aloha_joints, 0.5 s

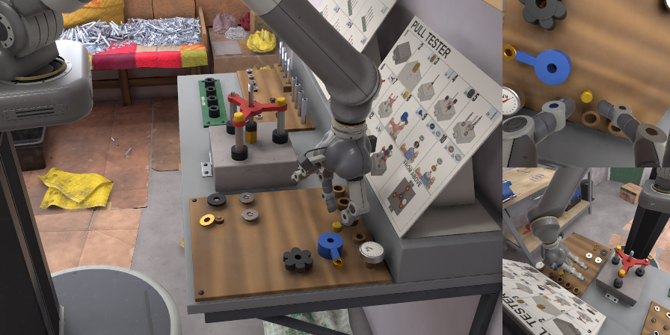R joints 38 54 9 80 -25 55 -140, 609 -340 53, 0 0 -100, -17 98 0, 29, tips 0 -27 176, 30 122 159, 0 25 178, -30 124 157. Torso joints 778. Camera 220 -1124 716, 22 81 -55, 97 -26 0
[0.661, 0.945, 0.163, 1.395, -0.438, 0.956, -2.437, 0.19, 0.000, -0.027, 0.176, 0.030, 0.122, 0.159, 0.000, 0.025, 0.178, -0.030, 0.124, 0.157, 0.778]

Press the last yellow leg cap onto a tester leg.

[0.654, 0.977, 0.160, 1.396, -0.435, 0.915, -2.413, 0.19, 0.000, -0.027, 0.176, 0.030, 0.126, 0.156, 0.000, 0.025, 0.178, -0.030, 0.124, 0.157, 0.778]
